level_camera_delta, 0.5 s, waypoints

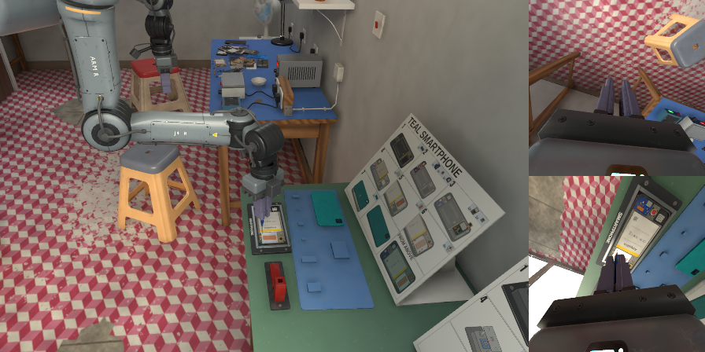R 13 636 738, 0 100 0, 73 0 68, 7. L -325 530 1259, 0 100 -1, -31 1 95, 15. Base. Camera 721, 2 58 82, 100 -3 0

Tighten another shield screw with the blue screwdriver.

R500504501500620500493 L500500500 B500500500
